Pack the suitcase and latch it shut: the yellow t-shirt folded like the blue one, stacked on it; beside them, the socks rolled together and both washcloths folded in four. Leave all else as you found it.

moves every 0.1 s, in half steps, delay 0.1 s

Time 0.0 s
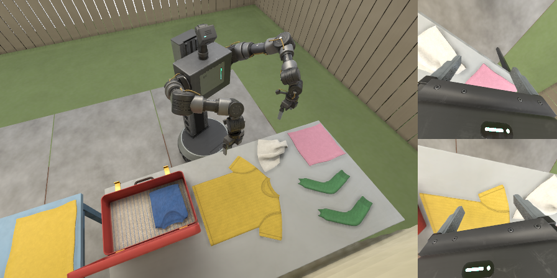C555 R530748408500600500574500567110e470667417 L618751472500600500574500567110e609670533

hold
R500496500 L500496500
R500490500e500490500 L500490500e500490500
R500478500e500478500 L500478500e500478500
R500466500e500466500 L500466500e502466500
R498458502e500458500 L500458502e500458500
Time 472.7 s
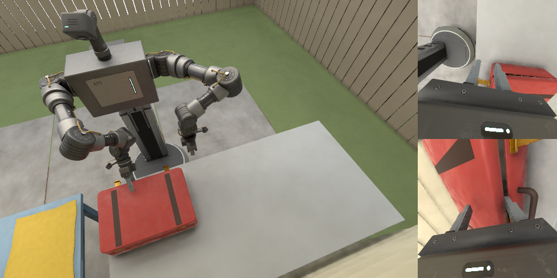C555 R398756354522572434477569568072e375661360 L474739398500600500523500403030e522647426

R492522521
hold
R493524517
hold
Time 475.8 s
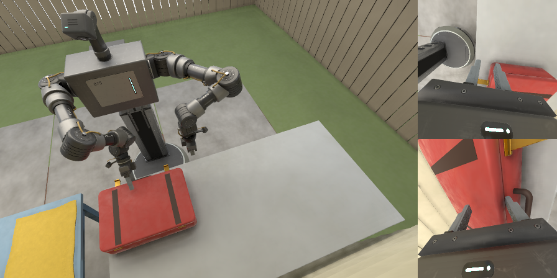C555 R396758357522574437476567570076e375662361 L474739397500600500523500403030e522647426

R497502506e518490512
R497500506e520488514
R499500506e518490514
R497500506e516492511
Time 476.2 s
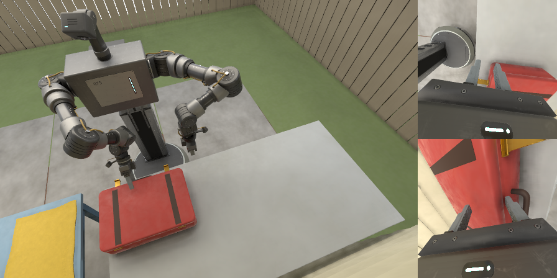C555 R396758358522574436476567570075e378660363 L474739397500600500523500403030e522647426

R499498506
R497500507
hold
R497500504
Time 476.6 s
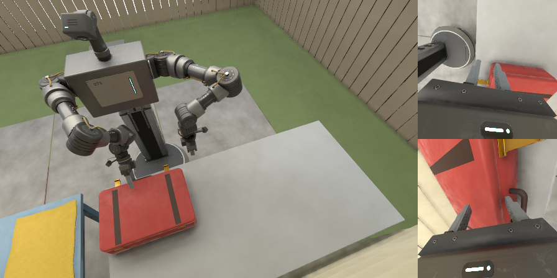C555 R395758359522574437476567570075e381660365 L474739397500600500523500403030e522647426

R499498504
hold
hold
hold
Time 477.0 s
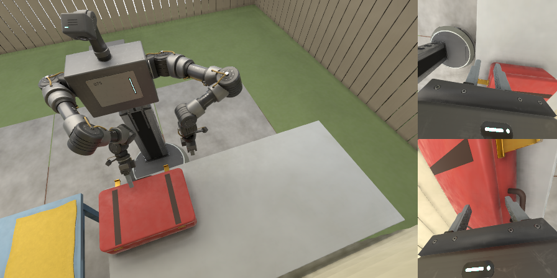C555 R395758360522574437476567570075e381660365 L474739397500600500523500403030e522647426

B496500500
B484500500
B468500500
B455500499
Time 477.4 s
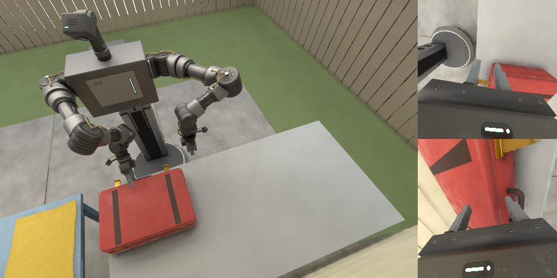C555 R395758361521575437476567571075e380660368 L474740399500600500523500403030e521647429

B449500499
B452500500
B463500500
B479500500
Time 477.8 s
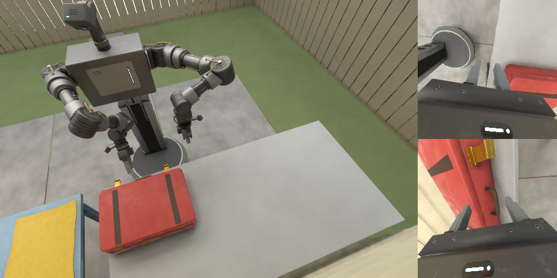C555 R387757384522574436476568570075e373660389 L466739422500600499523499403030e514647450

hold
hold
hold
hold
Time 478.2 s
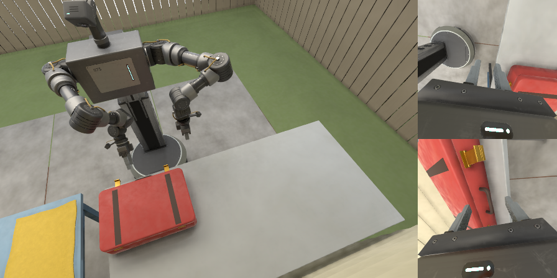C555 R387758385521574437476567570075e372660391 L466740422500600500523500403030e513647452

hold
hold
hold
hold
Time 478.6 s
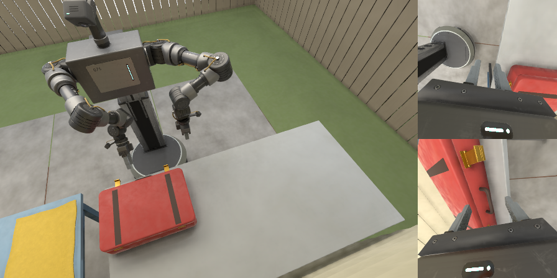C555 R387758386521574436476567570075e372660391 L466739423500600500523500403030e513647452

R496500499499496504500 L499500496
R494498499499492506494 L497496495500500500497
R490500498498488510500 L494496489498500500500
R487502495497482514487 L493496482498500500497
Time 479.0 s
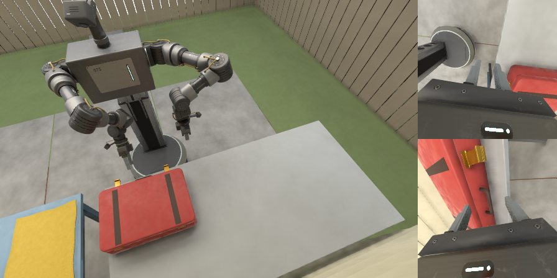C555 R386758385522574437472567569070e371659390 L465739422500600500523500403027e513646451

R483504493496478520500 L491498474498500500500
R481504492496476522494 L487498469498500500497
R481504494496474522500 L484498466
R481504494494474521494 L484496466498500498500
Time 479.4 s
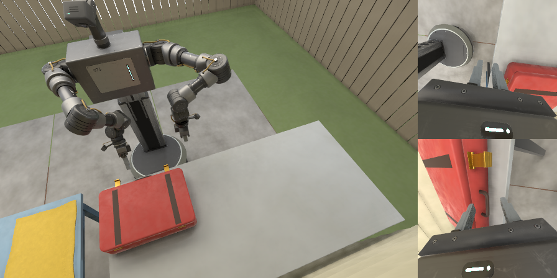C555 R383758384521576438453563561056e368659387 L463739417500600498523498403021e510646447

R481504492494474521500 L482498464496502497500
R481506494496474524493 L481498460496500499495
R481506492496474524500 L479500459498500500500
R483508495496474522494 L479500458498500500500
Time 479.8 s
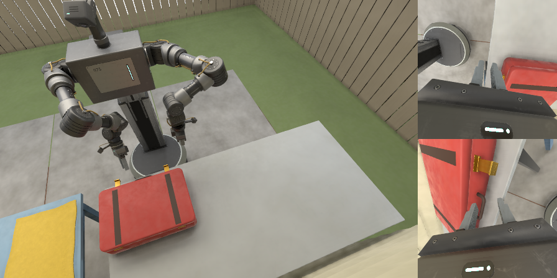C555 R379759383520577439433556548043e364659385 L460738409501600497522497403016e505646441

R483508495496474522500e471508482 L478500455496502499500
R483508495496474522493e460516476 L476498453496500499495
R483508495496474520500e461512479 L473500448496500497500
R481510492496474520494 L470504444496502497500
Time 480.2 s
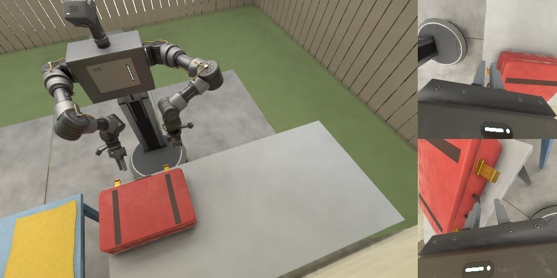C555 R376761382520578441419547535030e360660382 L456738401501600495522495403011e501646437

R481512492496474520500 L467506439494502499500
R483512495496474520493 L465508437494502499497
R482514497497474518500e463516483 L463510434e447504458
R483516495497474518494e451522481 L460510431496502499500
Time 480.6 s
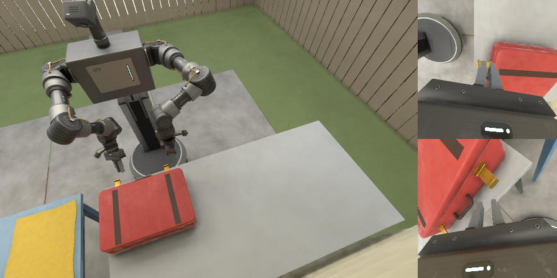C555 R372763380520579442407534516017e352662378 L448740387503600492520492402007e489648427

R483518495496474520500e450526483 L458512429494502497500
R485516495494474519496e456528486 L456514429494502497493
R487516495494474519500e450530485 L458514431
R486522497496476520495e446536484 L459520437496500499500
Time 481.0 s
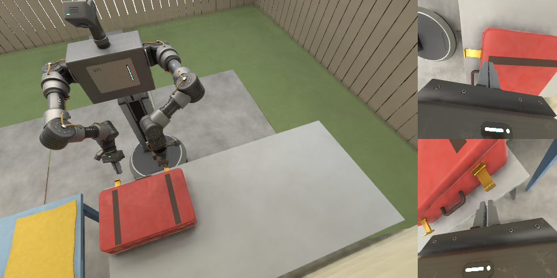C555 R369767379519580443402522498005e342668375 L440742373504599490519489402000e475650419

R489522496497476518500e443534487 L458520439494502499500
R491522492497476516500e443532491 L458520443494502499500
R492526486495478513500e436536494 L459528448494504497500
R497528481495482513500e432540491 L460536452
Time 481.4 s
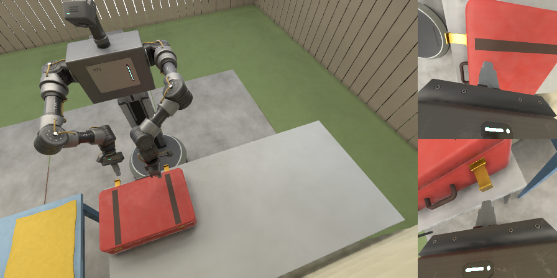C555 R367771378519581444402511483000e334673373 L433746362504599487518487403000e465653415

R500530476496484511500e432536495 L465538457494504497500
R502530476498486510500e439530499 L470538466
R504522480499490506500e455520500 L477530473496502499500
R505514487497492504500e470514498 L485522483498502500500
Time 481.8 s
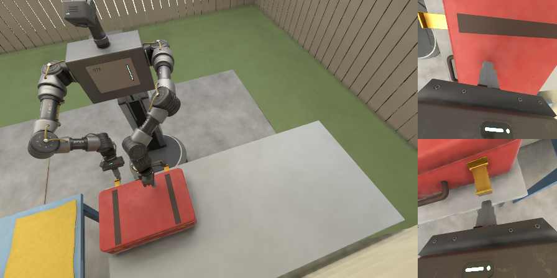C555 R367777373518581444404502471000e321680372 L425753354506599485515484402000e452660411

R503506494e484510501 L493510493
Re492502499
L500500500
R500500500 L500500500
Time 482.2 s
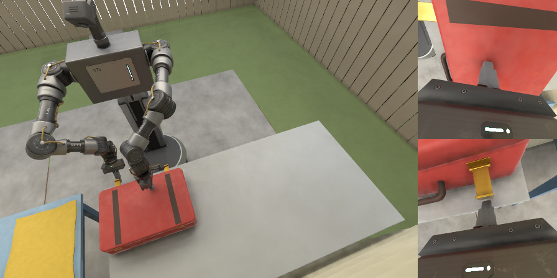C555 R367779372519581444405500468000e318682372 L423756351506599484515484402000e447663411

hold
hold
L500502500
L500508498
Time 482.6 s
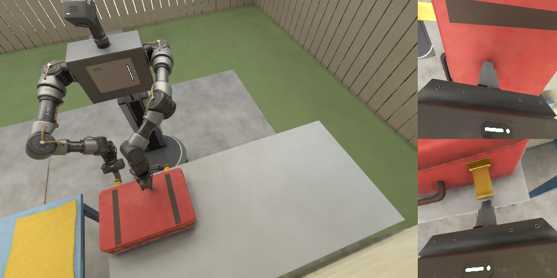C555 R367779371519581444405500468000e317682372 L423756351506599484515483402000e447663411

L500512498
L500514498
L501516496
hold
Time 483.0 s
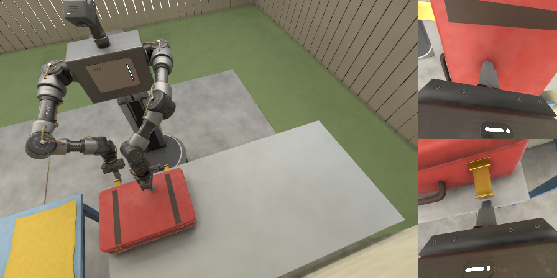C555 R367779372519581444405500468000e317682372 L423757351506599484515483403000e447664411

L501518496
hold
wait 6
R501502492e492504500
R501504486502500500500e483506503
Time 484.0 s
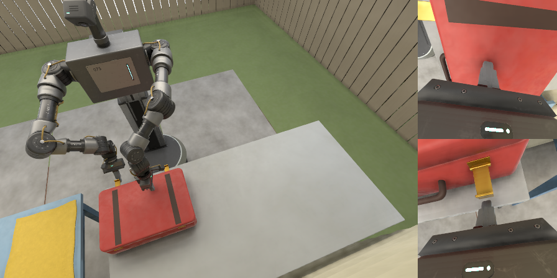C555 R367779372519581444405500468000e317682372 L423757351505599484515483402000e446664411

R502506480e474506499
R500506478e473506501
R501502482e480504500
R500498488e480506500
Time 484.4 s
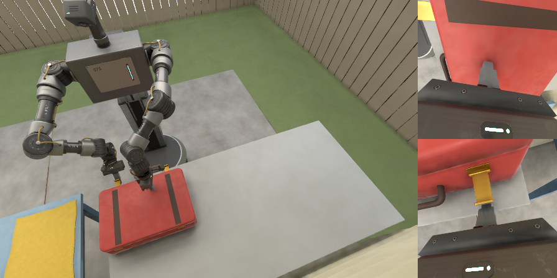C555 R367779369519581444405500468000e313683373 L423757351506599484515483402000e446664411

R501486496e480506500
R501476496e486500499
R501472494
R501474492 L501520496
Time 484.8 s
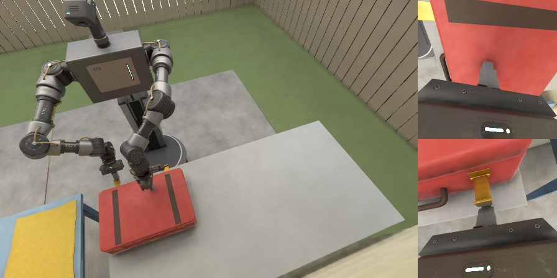C555 R367775369519581445405500468000e310684373 L423757351506599484515483403000e446664411

R502476490
R504478491
R504478489
R505480487
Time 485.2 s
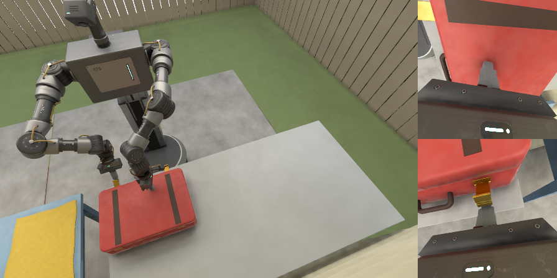C555 R367770368519581444405500468000e310681372 L423757351506599484515483403000e446664411

R505482485
R505486485
R505490487
R504494489
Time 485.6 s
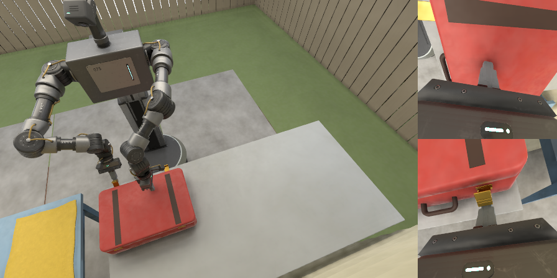C555 R368766366519581444405500468000e310678371 L423757351505599484515483403000e446664411

hold
hold
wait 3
R501506494
R501506492
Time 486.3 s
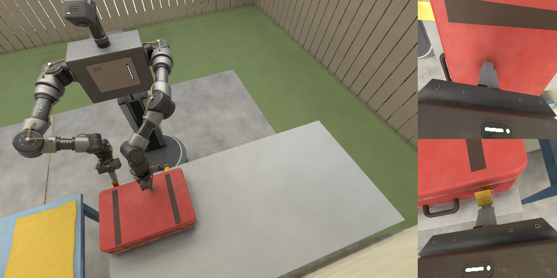C555 R368766365519581444405500468000e310677371 L423757351505599484515483403000e446664411

hold
hold
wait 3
R501500494
R501496492
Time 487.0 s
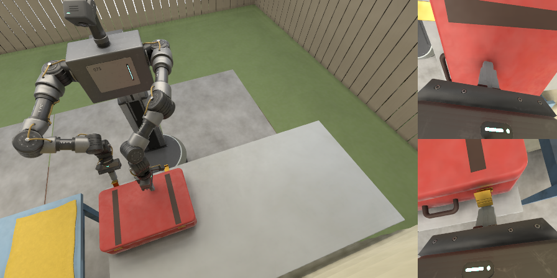C555 R368766365519581444405500468000e310677371 L423757351505599484515483402000e446664411

R501496492
R504496491
R504496491
R504496489
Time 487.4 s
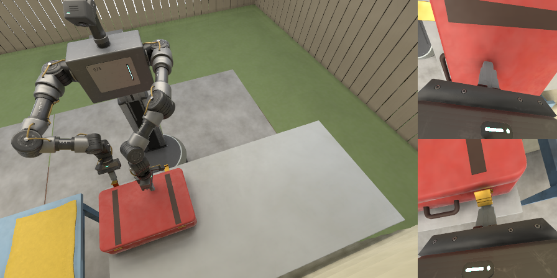C555 R369765364519581444405500468000e310676371 L423757351505599484515483403000e446664411

R502498488
R502498488
R505498487
R505498487
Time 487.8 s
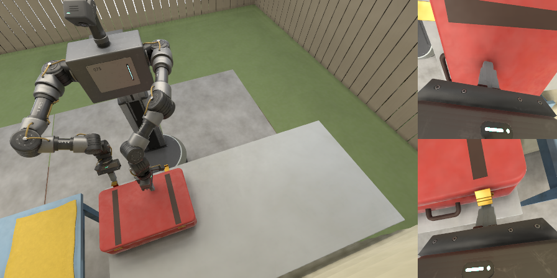C555 R369764362519581444405500468000e310675371 L423757351505599484515483402000e446664411

R505498487
R505500487
R505502487
R503502486
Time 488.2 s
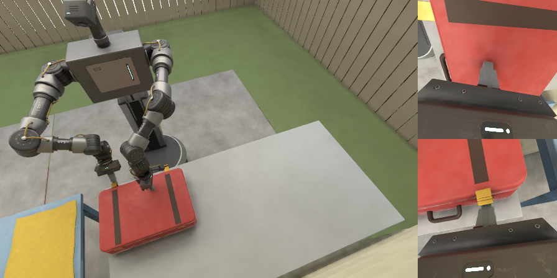C555 R370763360519581444405500468000e309675371 L423757351505599484515483402000e446664411

R502502488
R502502490
hold
hold
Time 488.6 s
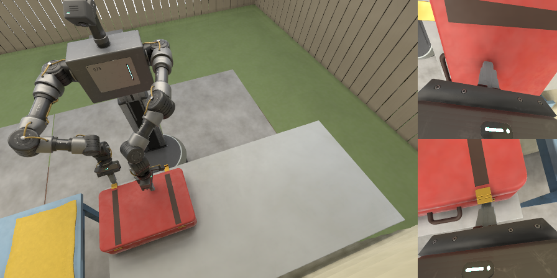C555 R370763359519581445405500468000e309674371 L423757351506598484515483403000e446664411

R500504500
R498504510
R495504526
R497504536500500498500
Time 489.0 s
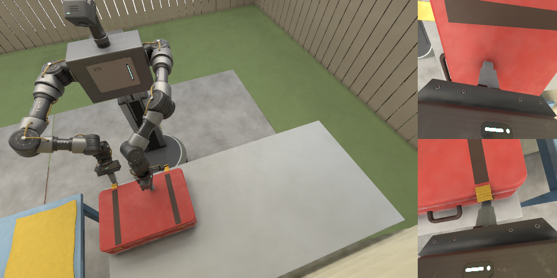C555 R370763361519581444405500468000e309675371 L423757351505599484515483402000e446664411

R508506542503498496500e532504502
R523508543e549508501
R541508542502498498500e570514507
R555508543501496496500e588502510
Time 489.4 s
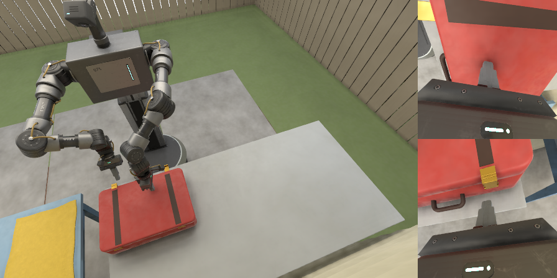C555 R372763370521581445406502467000e315676371 L423757351506599484515483402000e447664411

R560512540501496496500e594492509
R561510534503496496500e583496515
R560512529503498496500e566512516
R558514527503498496500e556516517
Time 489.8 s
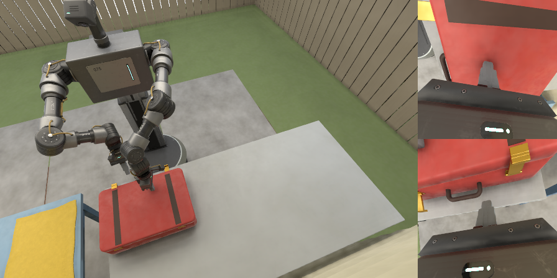C555 R384765379525581447407505465000e332676373 L423757351505599484515483403000e446664411

R558516527503496494500e547516519
R560516527503496494500
R560516526501496494500
R561516524501496494500
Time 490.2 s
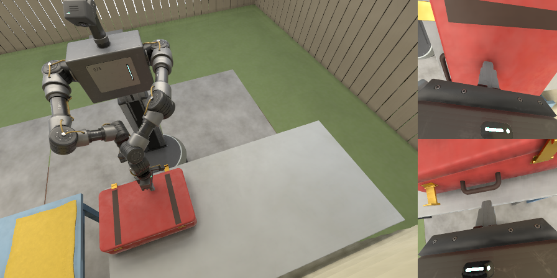C555 R396768385528581448408509463000e342680377 L423757351505599484515483403000e446664411

R559520523503496494500
R559520521503496494500
R559520521503496494500e525528521
R559518519501496496500e527526519
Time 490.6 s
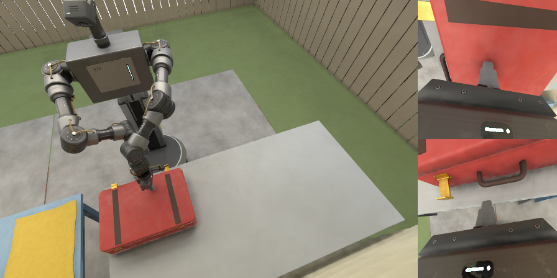C555 R407771390533580450409512460000e350684381 L423757351505599484515483403000e446664411

R560520515501496496500
R561520511
R558522505
R559522501
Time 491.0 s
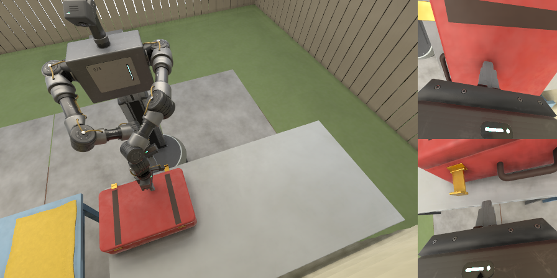C555 R421775394535579451410514459000e358689387 L423757351505599484515483403000e446664411

R556522496
R548518493
R536516492
R526512493
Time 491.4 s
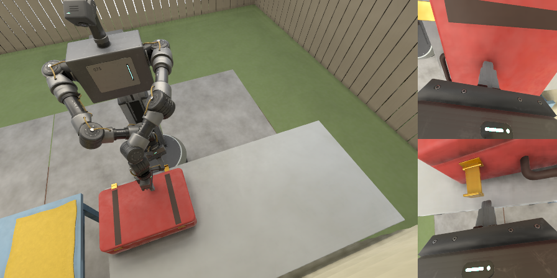C555 R430778393535579451410514459000e363691390 L423757351505599484515483403000e446664411

R515508495
hold
hold
hold
R503502493
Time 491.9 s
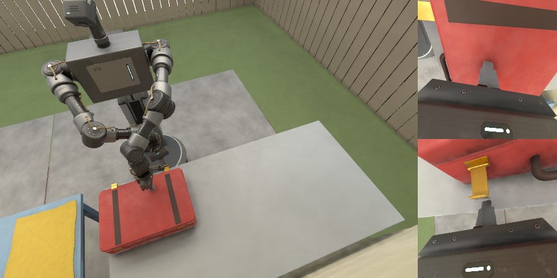C555 R433780393535579451410514459000e365691392 L423757351505599484515483403000e446664411

R507502487e496504499
R511502484502500500500e494508499
R512500482e494508499
R509498483e498502500
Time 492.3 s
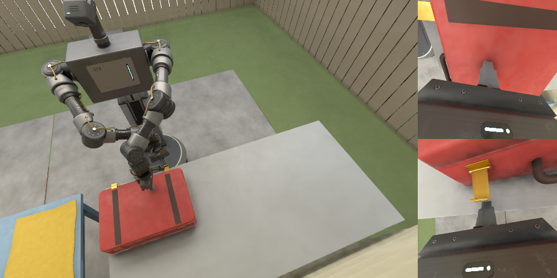C555 R434779392535580451410514459000e364692392 L423757351505599484515483403000e446664411

R506494491e500498500
R503486494
R503478494
R501474492
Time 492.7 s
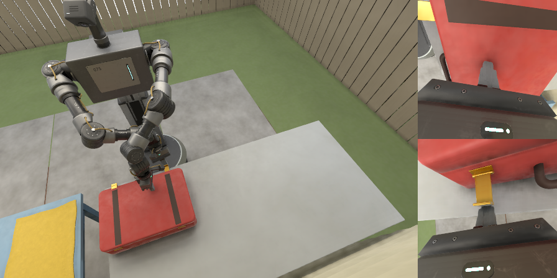C555 R435778391535580451410514459000e364692392 L423757351505599484515483403000e446664411

R502474490
R502476490
R502478490
R502480488
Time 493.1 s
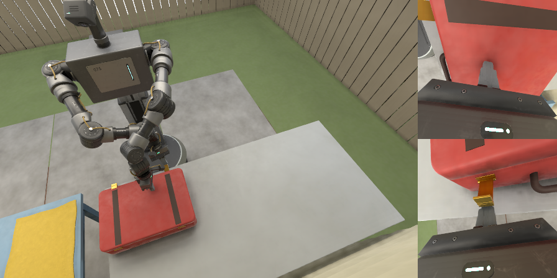C555 R435772390535580451410515459000e364689390 L423757351505599484515483403000e446664411

R505480487
R505482487
R505486487
R505490487
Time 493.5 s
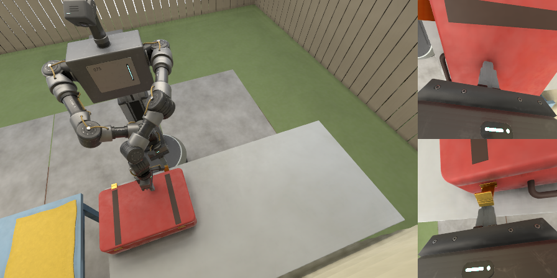C555 R436768388535580451410515459000e364686389 L423757351505599484515483403000e446664411

R504494489
hold
hold
R501502496
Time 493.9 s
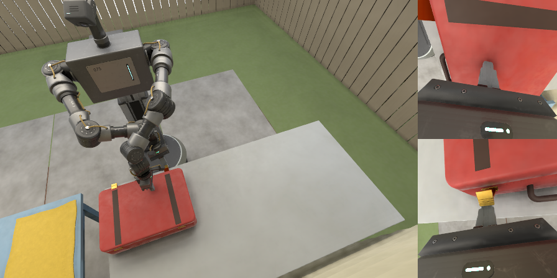C555 R436766387535580451410514459000e363685389 L423757351505599484515483403000e446664411

hold
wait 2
R501502494
R501500492
R501498492
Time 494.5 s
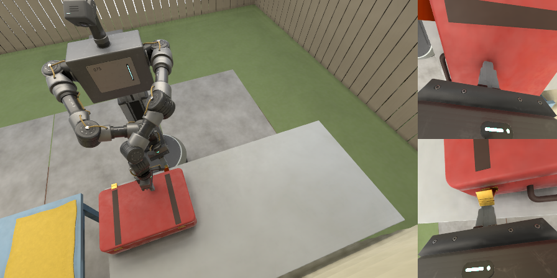C555 R436766387535580451410514459000e363685389 L423757351505599484515483403000e446664411

R504498491
R504498489500500502500
R504496489
R502496488
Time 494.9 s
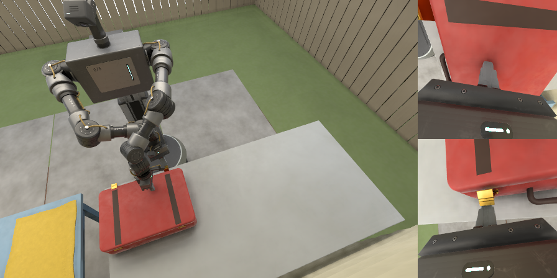C555 R437764385535580451410514459000e364684389 L423757351505599484515483403000e446664411

R502498488
R503498486
R504498489
R504498489
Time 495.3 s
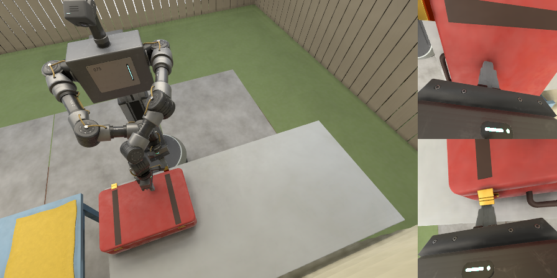C555 R437763384535580451410514459000e364683388 L423757351505599484515483403000e446664411

R504500489
R505500487
R503500486
R503502486
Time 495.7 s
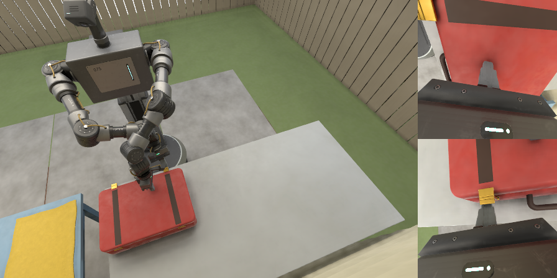C555 R438763382535580451410514459000e363682388 L423757351505599484515483403000e446664411

R502502488
hold
R502502488
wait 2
R498502500 L502510500
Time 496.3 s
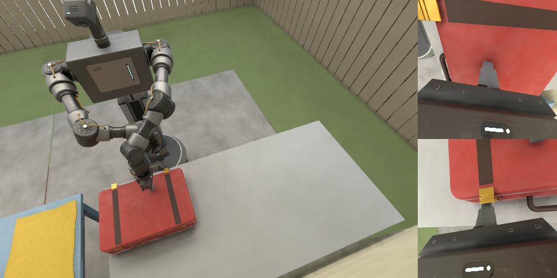C555 R438763382535580451410514458000e363682388 L423757351506598483515483403000e446664411

R493502513498502500500 L502498502
R486502532 L501480506
R481496545498502498510 L502462513500500500510
R471490545502502500500 L506452521500502500500
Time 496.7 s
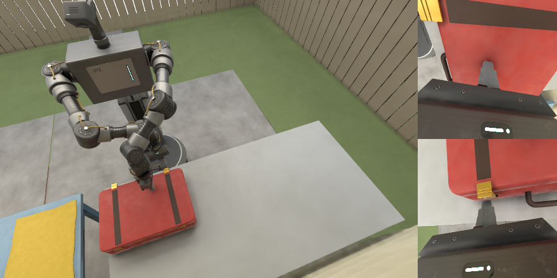C555 R436763386535580450410514459002e364684388 L423754352505599484514483402000e449661411

R463488536507506503518e498494498 L515456531500504500520
R450482519511506506500e496466489 L521464539502504500500
R439476509513508507510e490442478 L530470544504504501518
R427470501513508508500e483422470 L537472552504504499500
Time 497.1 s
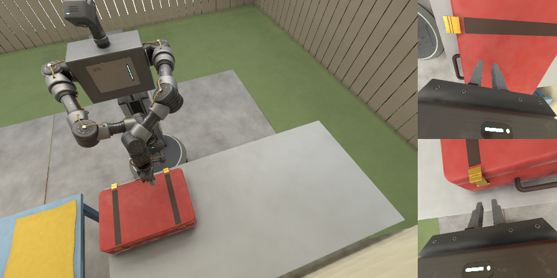C555 R428760392532583454408514463027e363681387 L427746358505599484512484402027e457655413

R419464497511508508511e477414469 L540472556502506498510
R414460494511506508500e473398472 L542476561502506500500
R410462491513508507510e466396473 L543478563504504501511
R412464490513508507500e456416475 L542480561504504501500
